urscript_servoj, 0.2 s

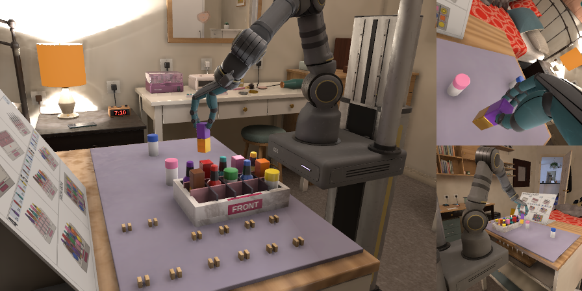R joints 23 13 51 112 -53 65 106, 461 60 153, 0 0 -100, 57 -82 0, 21, tips 13 28 105, 19 62 108, 3 62 108. Torso joints 472. Base. Camera 767 843 377, -38 -87 -32, -92 39 2
servoj([0.4094, 0.2233, 0.8833, 1.9462, -0.9228, 1.1423, 1.8571])
rq_move(187)
set_thumb([0.013, 0.028, 0.105])
set_index([0.019, 0.062, 0.108])
set_middle([0.003, 0.062, 0.108])
set_torso([0.472])
set_base([0.000, 0.000, 0.0000])

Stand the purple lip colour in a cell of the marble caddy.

servoj([0.3948, 0.1972, 0.9274, 1.9218, -0.9100, 1.0835, 1.7073])
rq_move(234)
set_thumb([0.013, 0.034, 0.103])
set_index([0.019, 0.059, 0.107])
set_middle([0.004, 0.059, 0.107])
set_base([0.000, 0.000, 0.0001])
